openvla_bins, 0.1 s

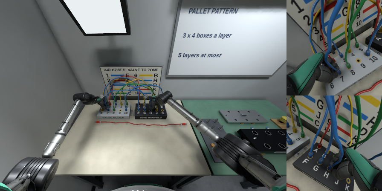R 61 90 721, -19 76 62, -7 -64 77, 4, tips 15 35 124, 24 55 125, 7 54 125, -10 41 60, -22 40 55. L -276 90 719, 19 76 62, -8 64 -76, 0, tips 13 -38 124, 26 -54 127, 6 -47 123, -10 -43 56, -22 -42 51. Base. Head 0 40. Camera 616, 0 -76 -65

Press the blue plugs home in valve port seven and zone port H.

128 126 127 128 128 128 0 128 128 128 128 128 128 128 128 128 128 128 127 129 129 127 128 127 127 128 128 128 0 128 129 128 128 126 128 128 127 128 128 128 128 128 128 128 128 128 128 128 128
